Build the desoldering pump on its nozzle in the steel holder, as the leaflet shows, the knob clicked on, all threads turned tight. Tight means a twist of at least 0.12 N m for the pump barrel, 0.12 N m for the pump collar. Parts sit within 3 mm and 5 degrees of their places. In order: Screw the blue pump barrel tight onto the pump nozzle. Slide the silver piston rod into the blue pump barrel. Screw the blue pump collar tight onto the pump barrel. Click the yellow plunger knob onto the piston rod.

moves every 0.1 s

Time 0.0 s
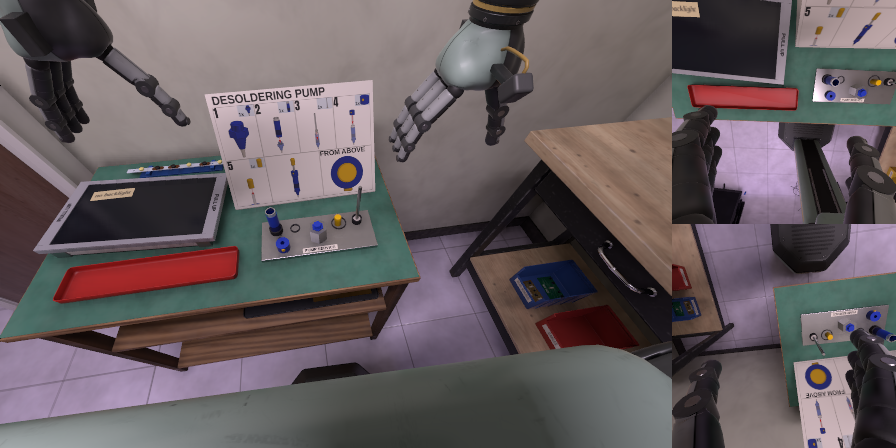C554 R542556332500600501401500489126t500425645i523574647m500574647r477574647e598480279 L424550334500600501599500511126t500576645i523426647m500426647r477426647e400479261

R500499499 L500499499
Ri500503499r500503499
Ri500511495r500511495
Ri500517491r500517491
Ri500521487r500521487
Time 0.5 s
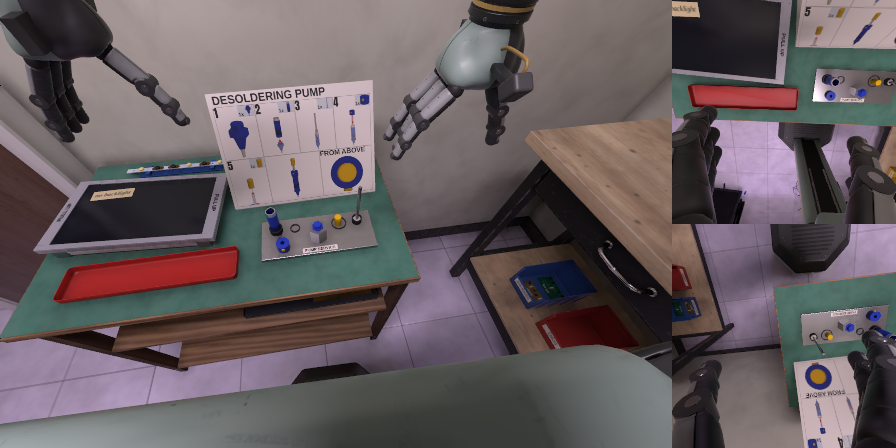C554 R542556332500600501401500489126t500425645i523586641m500574647r477586641e597480279 L424550334500600500599500511126t500576645i523426647m500426647r477426647e400479261

Ri500517489r500517489
Ri500511492r500511492
Ri500507494r500507494
Ri500504496r500504496
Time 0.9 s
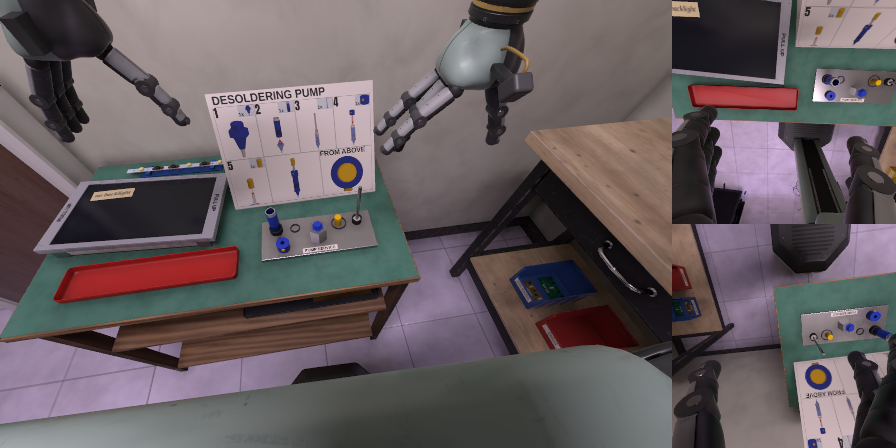C554 R542556332500600501401500489126t500424645i523600631m500574647r477600631e597480279 L424550334500600500599500511126t500576645i523426647m500426647r477426647e400479262

hold
R493503500500498500500t500504500m500496500
R482509502500495500500t500507500m500493500
R472514504500487500500t500510500m500490500
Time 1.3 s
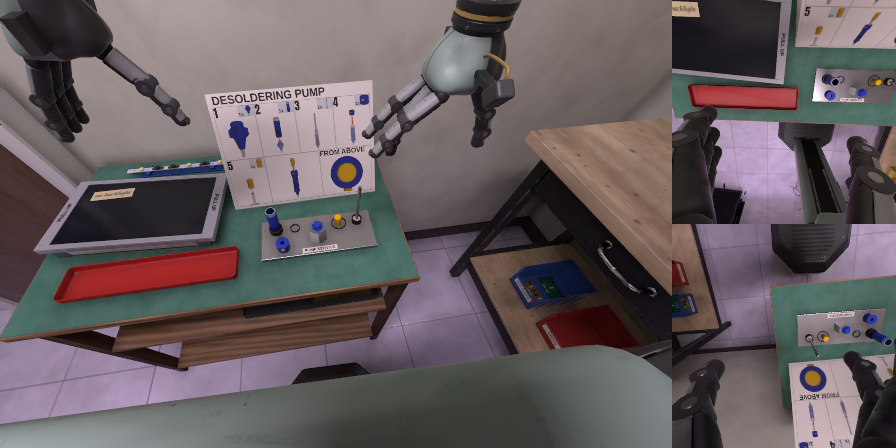C554 R537559333500600500402500483121t500429645i523602629m500568647r477602629e595480281 L424549334500600500599500511126t500576645i523426647m500426647r477426647e400479262

R466517505500478500500t500511500m500490500
R465518505501469500500t500509500m500490500e476504523
R466517504501463500500t500508499m500490499e477506522
R469516503500458501500t500506499m500489499e476503518 L501499498
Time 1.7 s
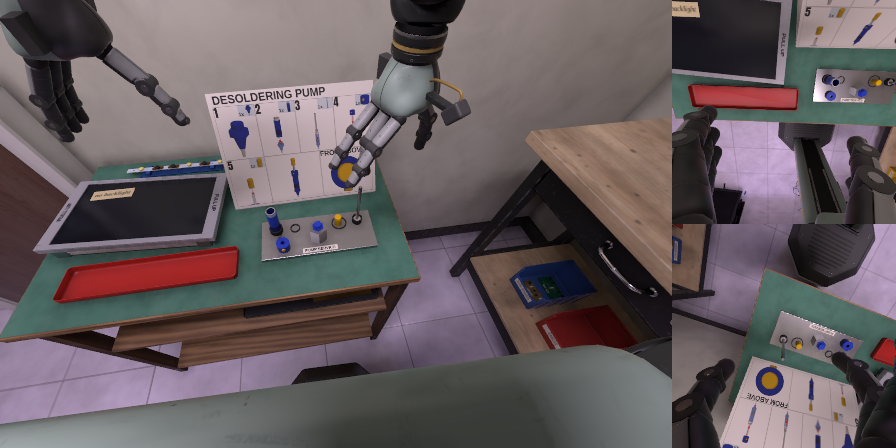C554 R522567335500600501421501438097t500440645i523602629m500555647r477602629e585481290 L424550334500600500599500511126t500576645i523426647m500426647r477426647e401479261

R472514503500456501500t500506500m500489500e475500512
R474513504500455500500t500507500m500489500e474499509
R474513504500454500500t500508500m500489500e473499508
R475512503500453500500t500509500m500488500e474498506
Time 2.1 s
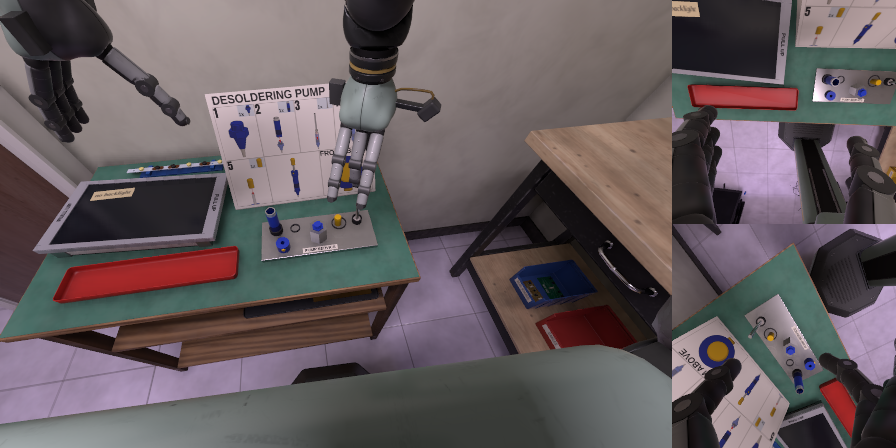C554 R510573337501600501477501403077t500447645i523602629m500542646r477602629e574481294 L424550334500600500599500511126t500576645i523426647m500426647r477426647e401479261

R476512503500453501500t500509500m500488500e475499505
R477512503500452501500t500509500m500489500e475500504
R478512503501452500500t500509500m500495500e474500503
R478511503501453500500t500509500m500495500e476503506
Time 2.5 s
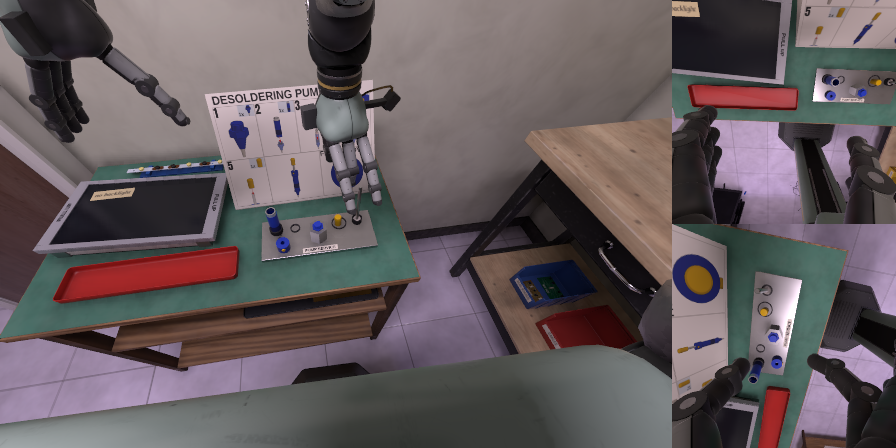C554 R500578339501600501546501411057t500457645i523602629m500532647r477602629e563480295 L424550334500600500599500511126t500576645i523426647m500426647r477426647e401479261

R478511503500452500500t500509500e478506509
R477512503500451501500t500510500m500498500e476505506
R478512503500452501500t500501500m500498500
R478511503500452500500t500509498i500499501m500486496r500499501
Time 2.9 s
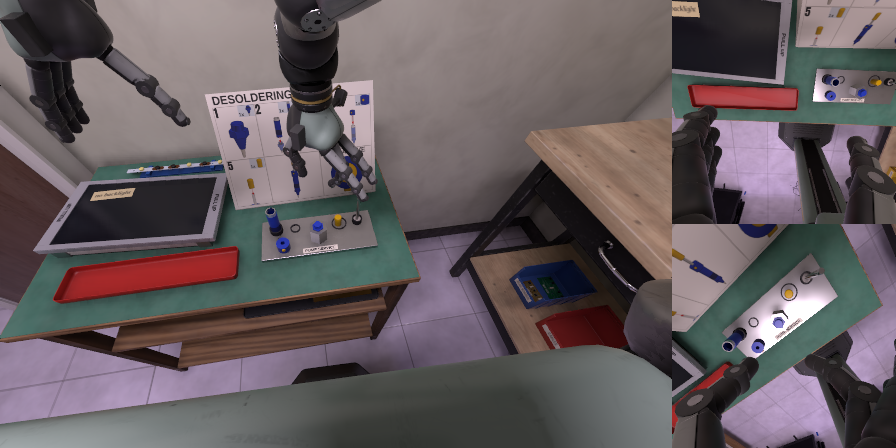C554 R490584341500600501593500464047t500464645i523602629m500529646r477602629e552482297 L424550334500600500599500511126t500576645i523426647m500426647r477426647e400479261

R478511503500453500500t500502499i500501500m500499500r500501500e475509505
R476513503500453500500e475510506
R476513503500453500500t500502501m500507502e475511506
R476513504500453500500i500499501r500499501e476514508
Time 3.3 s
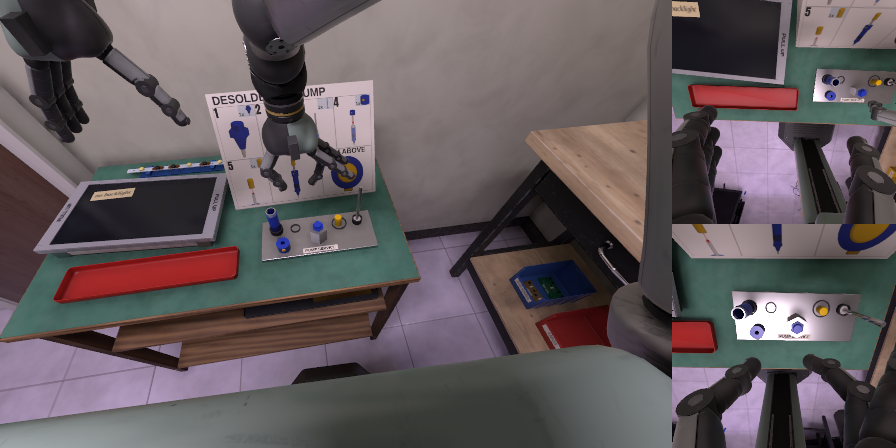C554 R479590342500600501594499534043t500468645i523603628m500528647r477603628e541485299 L424550334500600500599500511126t500576645i523426647m500426647r477426647e401479261

R475515504500455501500t500502500e478518510
R473517504500456501500e478521512
R473518504501458500500t500501500e477526515
R473522503501463500500e475527512
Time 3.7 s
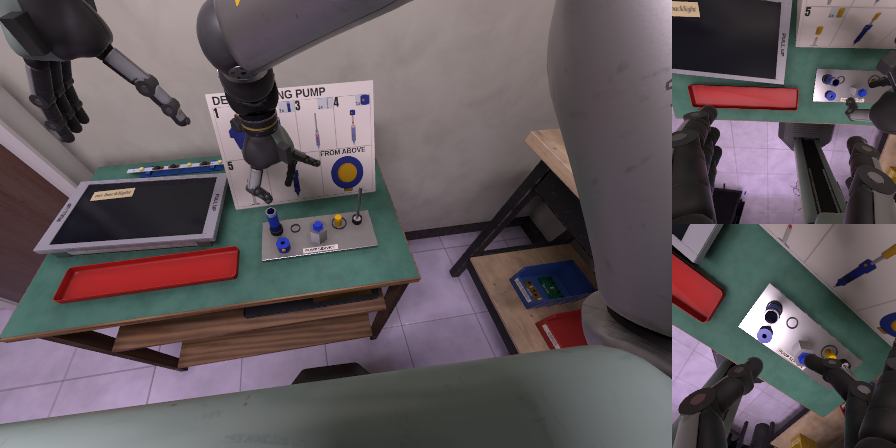C554 R467598345500600501556499583042t500469645i523603629m500529647r477603629e531494304 L424550334500600500599500511126t500576645i523426647m500426647r477426647e401479261

R475527503500469500500e472525506
R482528502500478500500e478523506
R492526500501490501500e489522511
R498519499501497501500e497516510
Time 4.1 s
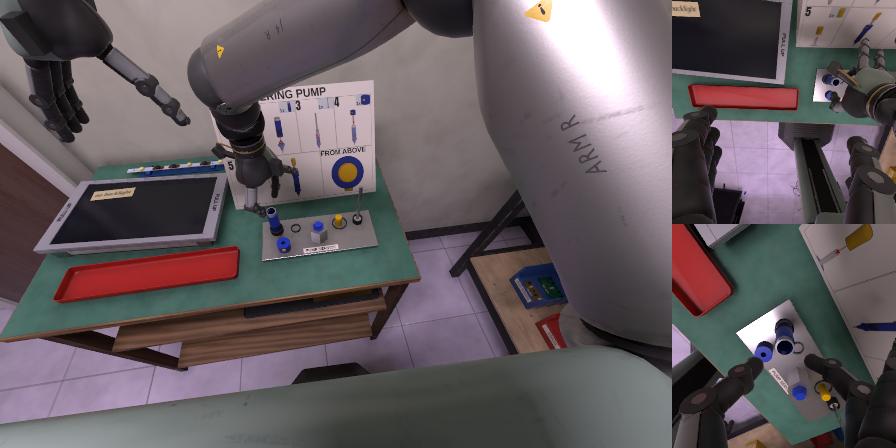C554 R460610345500600501532499595042t500469645i523603629m500529647r477603629e523504307 L424550334500600500599500511126t500576645i523426647m500426647r477426647e401479261

hold
hold
R501499499
R501499499500500500500
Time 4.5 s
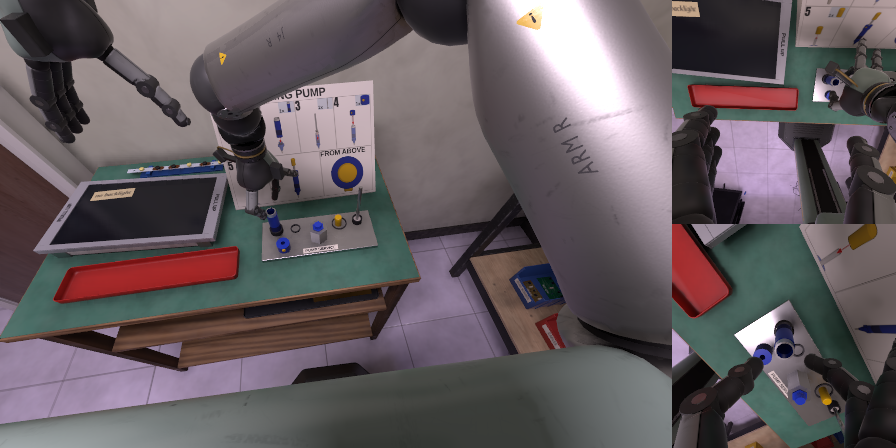C554 R460611346500600501532499595042t500469645i523603629m500529647r477603629e523505308 L424550334500600500599500511126t500576645i523426647m500426647r477426647e401479261

hold
R501501500
R500507500
R499513501
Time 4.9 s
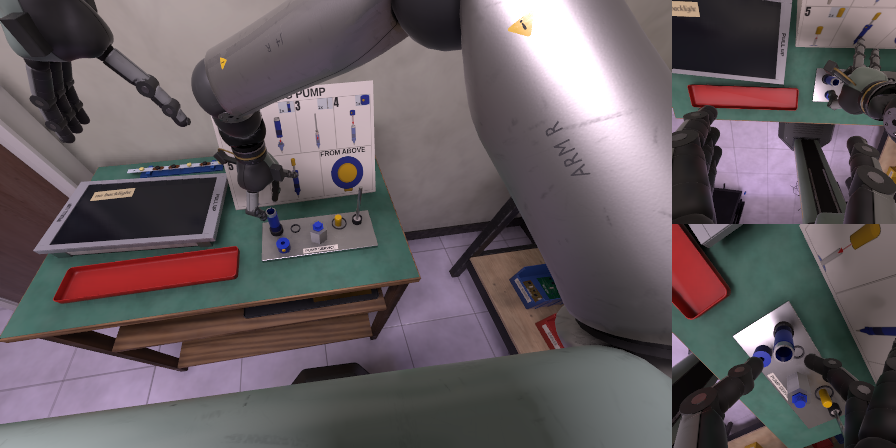C554 R460613346500600501532499595042t500469645i523603629m500529647r477603629e522506308 L424550334500600500599500511126t500576645i523426647m500426647r477426647e401479261

R499516501499500501500
R500515500e498516508
R501512500e499515508
R501508499e499512506
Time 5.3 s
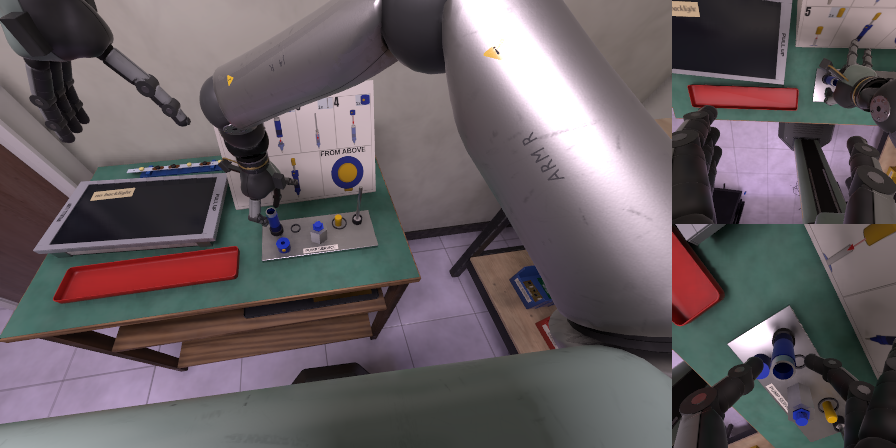C554 R459619346499600500532500595042t500469645i523603629m500529647r477603629e522512311 L424550334500600500599500511126t500576645i523426647m500426647r477426647e401479261

Re499507503
hold
R501499499
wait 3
R502499499
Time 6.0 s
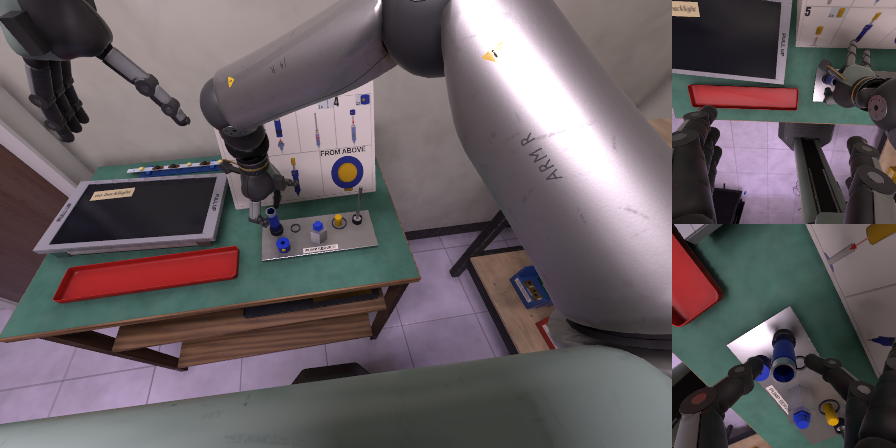C554 R459619346499600500532500595042t500469645i523603629m500529647r477603629e522513312 L424550334500600500599500511126t500576645i523426647m500426647r477426647e401479261

hold
R502498499
hold
hold
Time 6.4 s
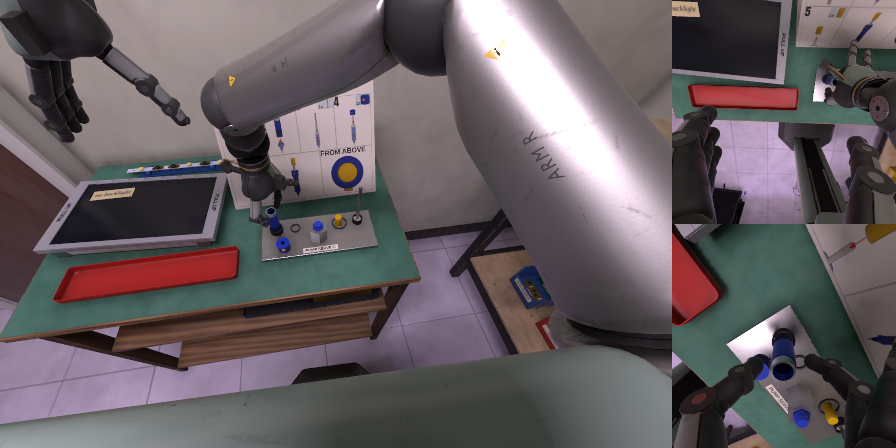C554 R460619346499600500532500595042t500469645i523603629m500529647r477603629e522513312 L424550334500600500599500511126t500576645i523426647m500426647r477426647e401479261

Rm500499500
Rt500504500m500496500
R501500499t500508500m500493500
Rt500510500m500495500
Rt500505500m500495500
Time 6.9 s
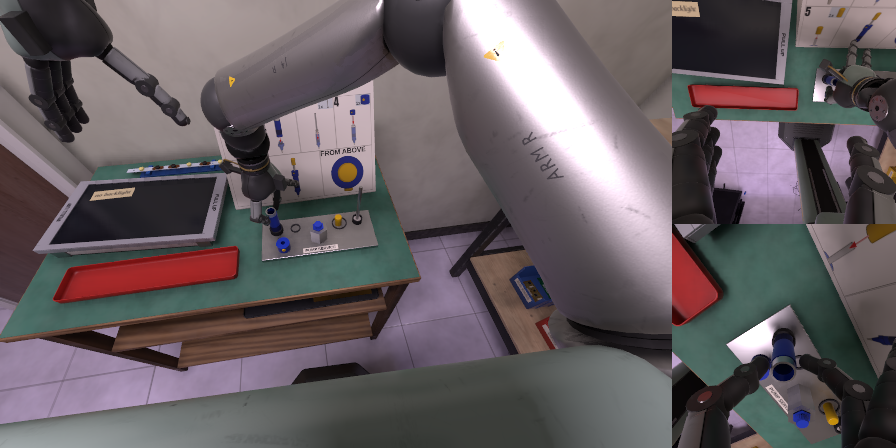C554 R460619346499600500532500595031t500475645i523603629m500523647r477603629e522513312 L424550334500600500599500511126t500576645i523426647m500426647r477426647e401479261

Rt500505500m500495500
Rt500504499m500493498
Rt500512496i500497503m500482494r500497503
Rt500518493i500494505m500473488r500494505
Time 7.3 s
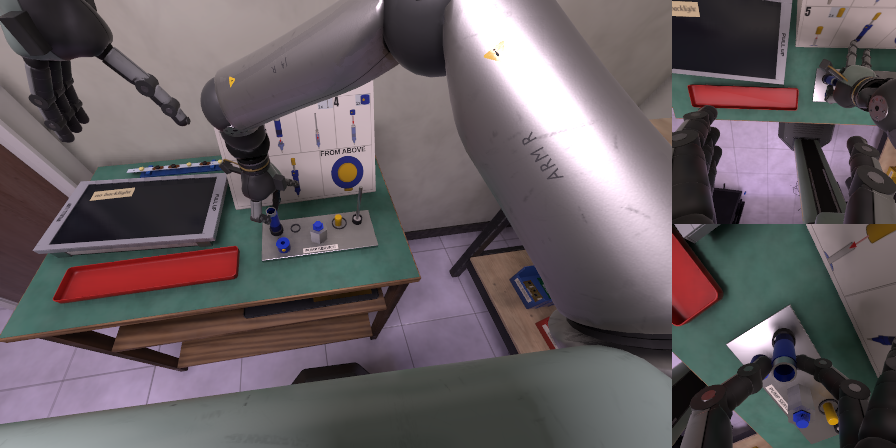C554 R460619346499600500532500595022t500479645i523601630m500519646r477601630e522513312 L424550334500600500599500511126t500576645i523426647m500426647r477426647e401479261

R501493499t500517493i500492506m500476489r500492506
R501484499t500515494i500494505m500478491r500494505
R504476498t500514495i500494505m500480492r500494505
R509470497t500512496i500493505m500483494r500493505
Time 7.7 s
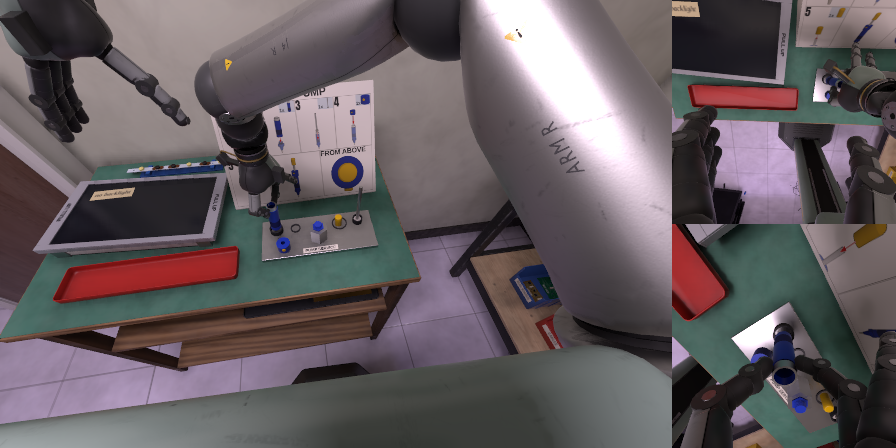C554 R461612346499600500532500595020t500481644i523594637m500518646r477594637e524509311 L424550334500600500599500511126t500576645i523426647m500426647r477426647e401479261

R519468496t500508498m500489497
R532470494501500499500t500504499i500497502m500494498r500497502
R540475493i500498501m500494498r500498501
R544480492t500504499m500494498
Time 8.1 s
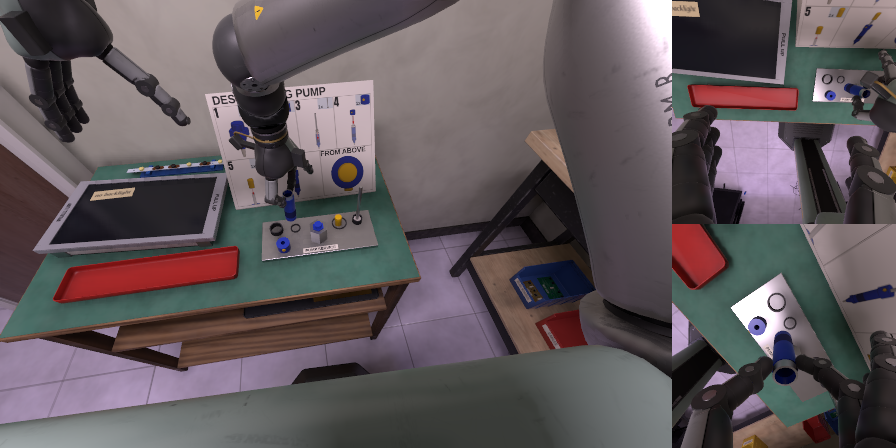C554 R472601344500600502532498595021t500480645i523589640m500519646r477589640e536498309 L424550334500600500599500511126t500576645i523426647m500426647r477426647e401479261

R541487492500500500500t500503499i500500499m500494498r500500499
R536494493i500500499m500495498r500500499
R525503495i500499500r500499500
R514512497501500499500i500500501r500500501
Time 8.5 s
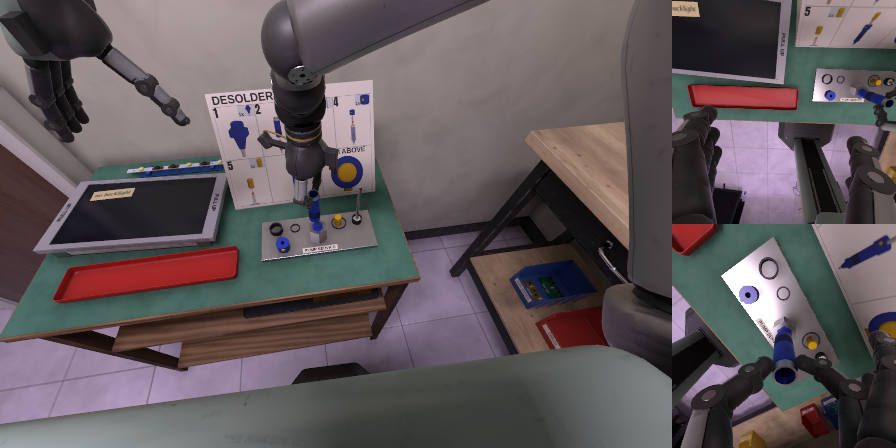C554 R487600342500600502532498595022t500480645i523587640m500519646r477587640e549493308 L424549334500600500599500511126t500576645i523426647m500426647r477426647e400479261

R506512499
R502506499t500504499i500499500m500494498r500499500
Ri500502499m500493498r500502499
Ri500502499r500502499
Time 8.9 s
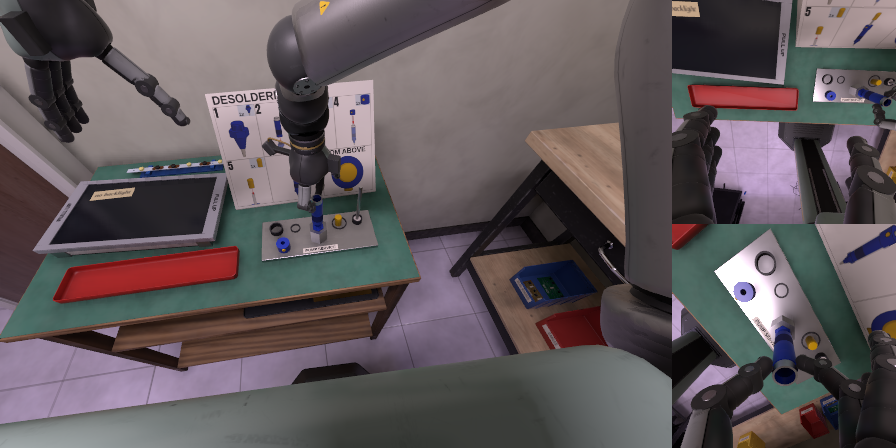C554 R488602342500600503532497595022t500480645i523589640m500519646r477589640e549494309 L424550334500600500599500511126t500576645i523426647m500426647r477426647e401479261

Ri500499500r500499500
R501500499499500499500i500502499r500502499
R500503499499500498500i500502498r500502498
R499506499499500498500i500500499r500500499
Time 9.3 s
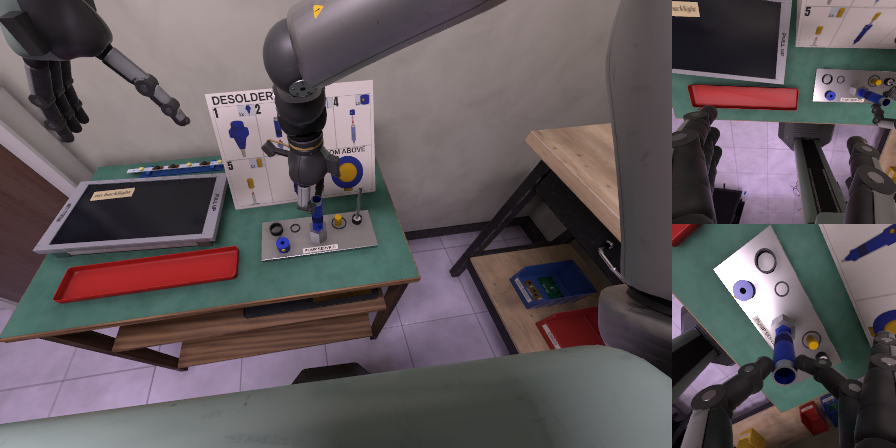C554 R488604342502600502532497595021t500480645i523590639m500519646r477590639e548495309 L424550334500600500599500511126t500576645i523426647m500426647r477426647e401479261

R500506499i500501499m500494499r500501499
R501505499
R502506499
R501505499i500506496r500506496
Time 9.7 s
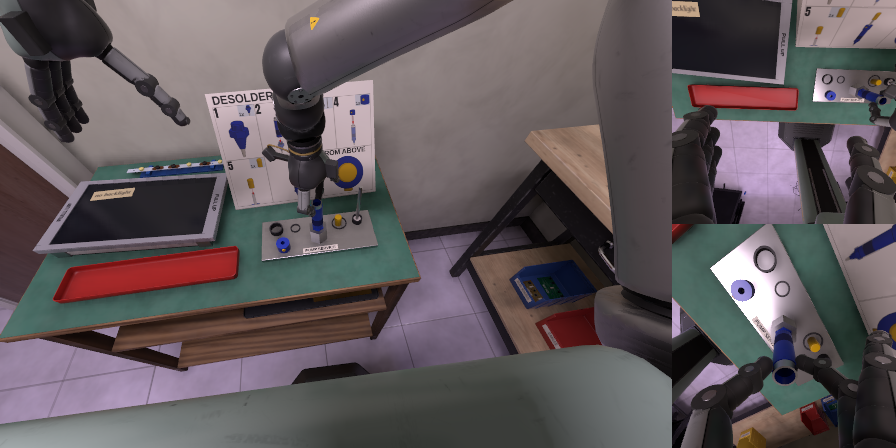C554 R488606342503600501532498595022t500480645i523588640m500519647r477588640e547496310 L424550334500600500599500511126t500576645i523426647m500426647r477426647e401479261

hold
R501499499t500503499i500505496m500496498r500505496
Ri500504497r500504497
Rm500496499
Ri500504497m500495499r500504497
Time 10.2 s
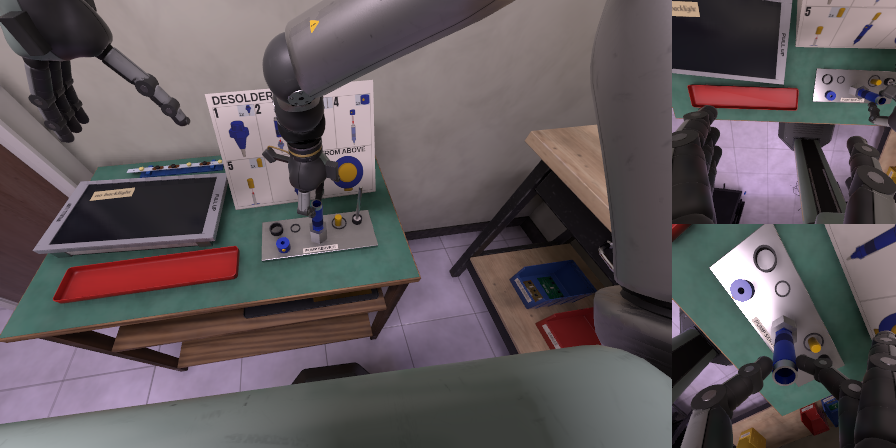C554 R488607341503600502532498595022t500480645i523593638m500519646r477593638e546497310 L424550334500600500599500511126t500576645i523426647m500426647r477426647e401479261

R501500499t500504499i500503498m500494499r500503498
R501502499i500501499m500493498r500501499
R501502499
R501502499500501500500
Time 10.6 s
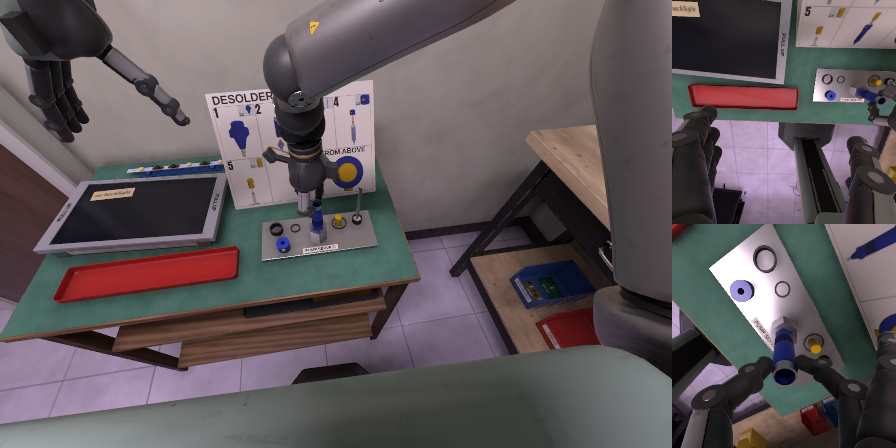C554 R487607342503600502532498595021t500480645i523593637m500519646r477593637e546497311 L424550334500600500599500511126t500576645i523426647m500426647r477426647e401479261

R501503499500514500500t500505498i500497502m500493498r500497502
R501502499500533500500t500506498i500495503m500492498r500495503
R501502499500548501500i500494504m500491497r500494504
R502502499500555502500t500507498i500494504m500488497r500494504
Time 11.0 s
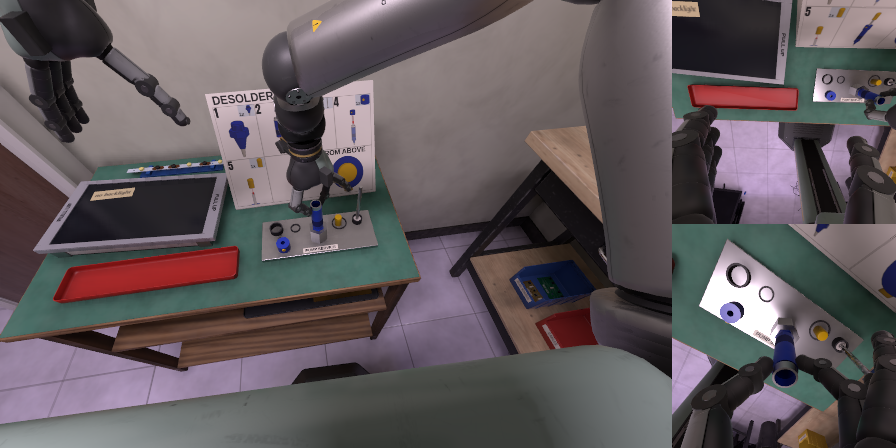C554 R487607342502600500575498566020t500481644i523589640m500519646r477589640e548500313 L424550334500600500599500511126t500576645i523426647m500426647r477426647e401479261

R502502499500556502500t500509497i500494504m500486495r500494504
R501502499500557501500
R501502498501557501500i500498501r500498501
R501502498501556501500e507514508
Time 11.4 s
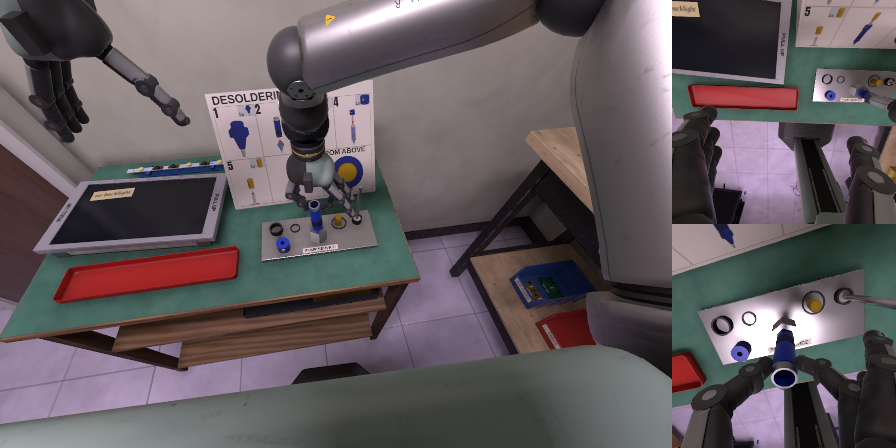C554 R488607342500600501599501488020t500481644i523584643m500518645r477584643e554507318 L424550334500600500599500511126t500576645i523426647m500426647r477426647e401479261

R501502498501557501500t500510497m500486496
R501502499501557500500i500499500r500499500
R501502499500558500500i500498501m500485495r500498501
R501502499500558501500i500497501r500497501e501507503
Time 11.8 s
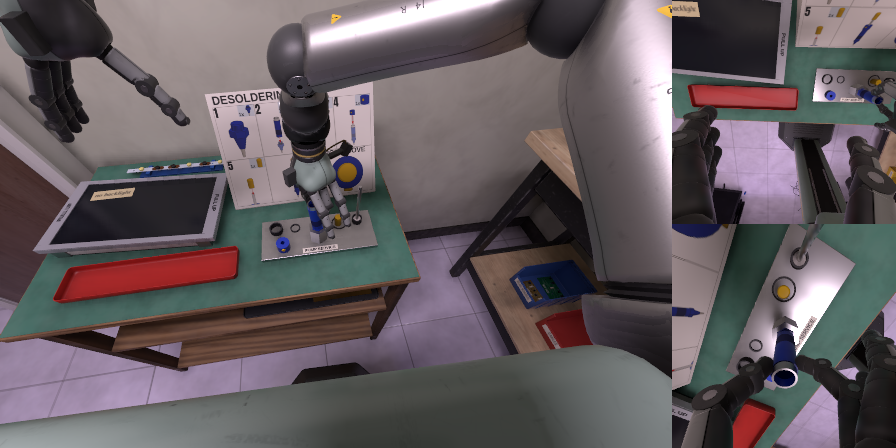C554 R488607342499600501557501418020t500481644i523583643m500518646r477583643e556512321 L424550334500600500599500511126t500576645i523426647m500426647r477426647e400479261

R501502499500557501500i500497501m500486496r500497501e500502501
R501502498500557500500e499504502
R501502499499557500500t500509497i500497501r500497501e499504502
R501502499500557501500e499501500
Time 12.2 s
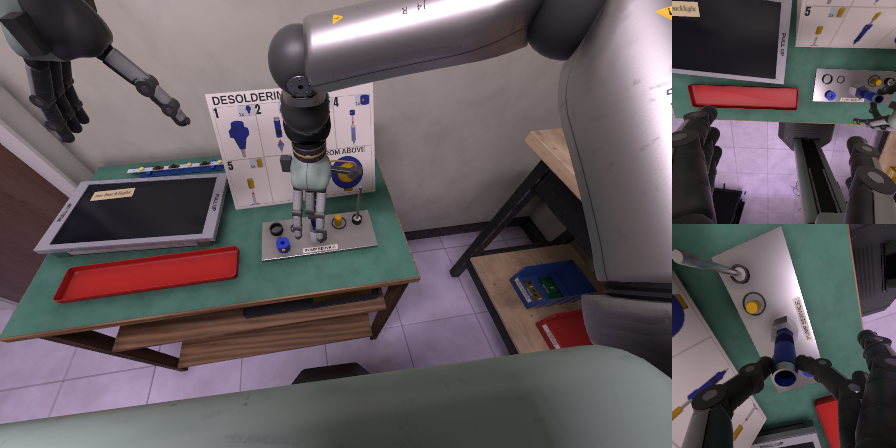C554 R488607342499600501477501403020t500481644i523579644m500518646r477579644e556513321 L424550334500600500599500511126t500576645i523426647m500426647r477426647e400479261

R501502499500558500500m500487496e499501500
R501502499500558500500t500508497e500504502
R501502499500557501500e499502501
R501502498500557501500e500502501
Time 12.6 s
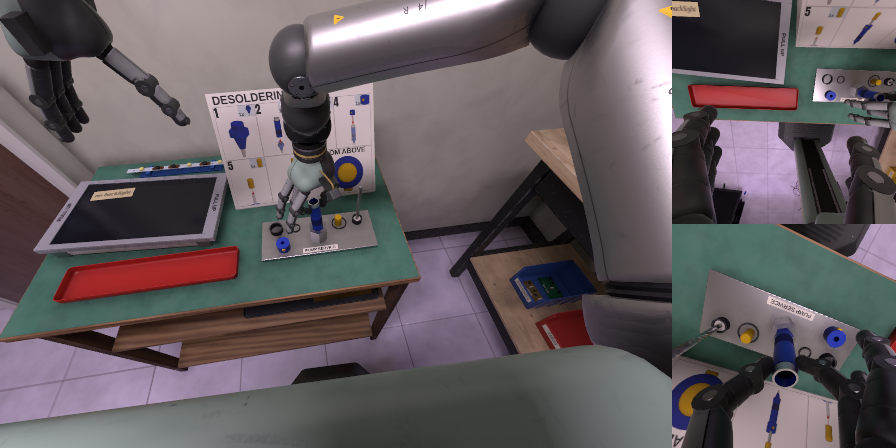C554 R488607342499600501412500452020t500481644i523578645m500518646r477578645e557513321 L424550334500600500599500511126t500576645i523426647m500426647r477426647e401479261

R501502498500557500500e499500500
R501502499499558500500t500509497m500486495
R501502499500556501500m500485495e499502501
R501502499500552501500e499500500
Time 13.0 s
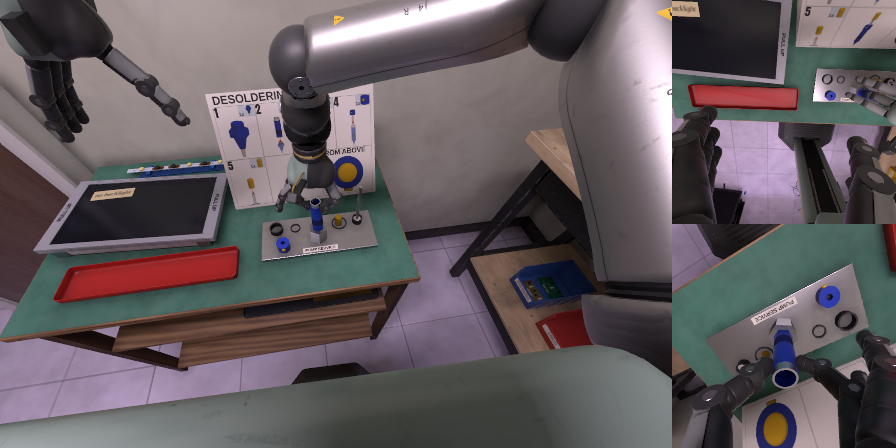C554 R488608342499600502406499533020t500481644i523578645m500518646r477578645e557513321 L424550334500600500599500511126t500576645i523426647m500426647r477426647e401479261

R501502499500538500500t500510497
R501502499500517500500
hold
R502501499500501500500
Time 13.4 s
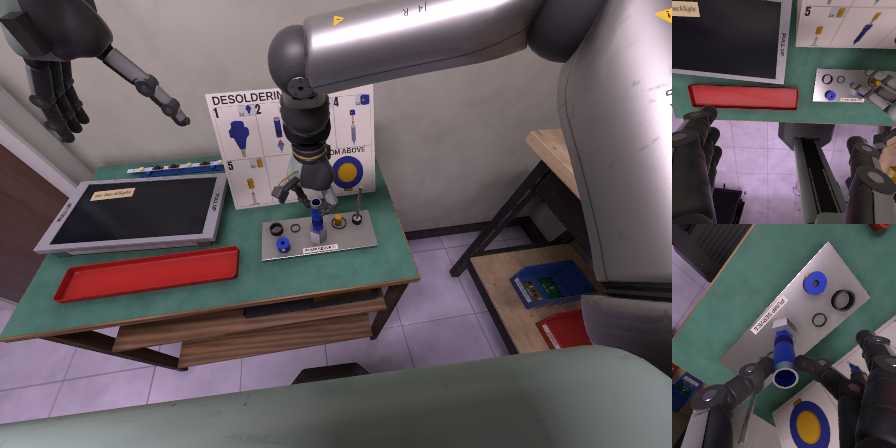C554 R488608341499600501416499554020t500481644i523578645m500518646r477578645e557513321 L424550334500600500599500511126t500576645i523426647m500426647r477426647e401479261

hold
Rt500509497m500486496
Rt500504498m500493498
R502502500500499500500t500499500m500499500
Rm500501500
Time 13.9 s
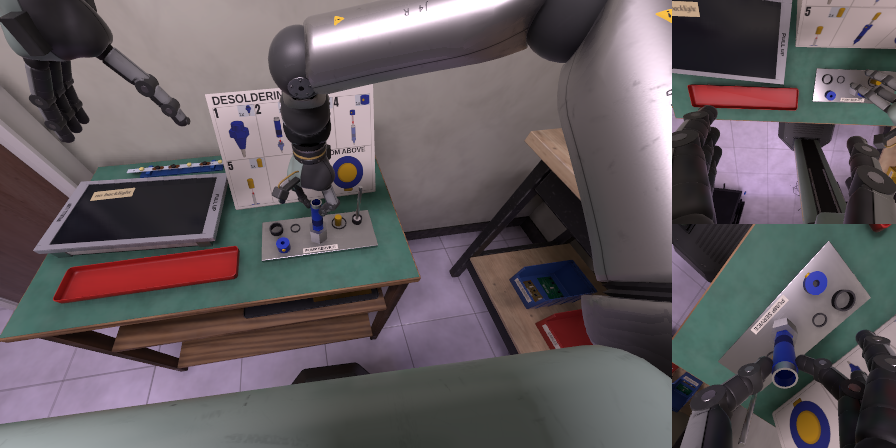C554 R488608342499600501416499554022t500480644i523578645m500519646r477578645e557513321 L424550334500600500599500511126t500576645i523426647m500426647r477426647e401479261

hold
R501501499t500499500m500501500
Rt500498500m500501500
R501499499500487500500t500494500i500503499m500505500r500503499
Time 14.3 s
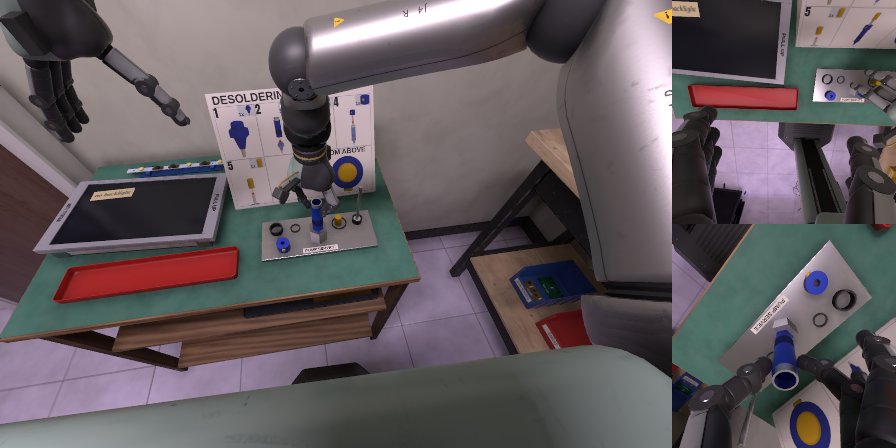C554 R488608341499600501416499554024t500479644i523578645m500521646r477578645e557514321 L424550334500600500599500511126t500576645i523426647m500426647r477426647e401479261

R501499499500467500500t500493500i500512493m500506500r500512493
R501498499500452500500t500495500i500514492m500504500r500514492e496489495
R501497499500446500500i500514492r500514492
R501496499500444500500i500511493r500511493e495485492
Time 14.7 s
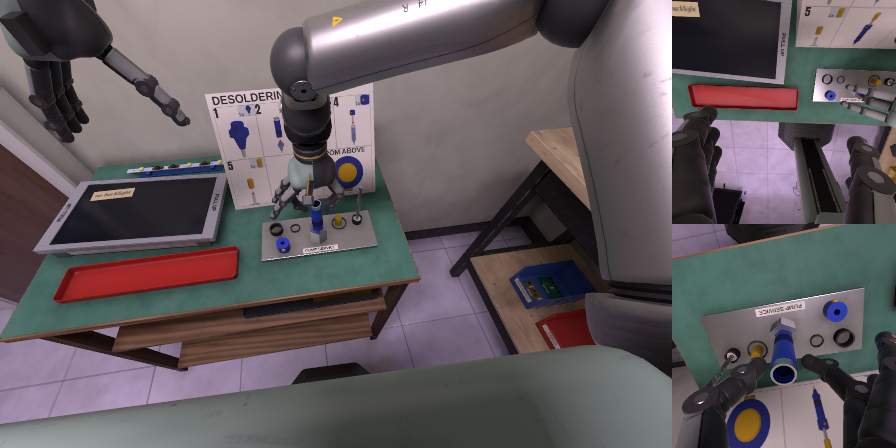C554 R488608341499600501401499484035t500473644i523594636m500525646r477594636e556510319 L424550334500600500599500511126t500576645i523426647m500426647r477426647e401479261

R501496499500443500500i500510493r500510493e494485492
R501495499500444500500i500507494r500507494e493486492
R501495499500444500500e493486491
R501495499500444500500e492485490
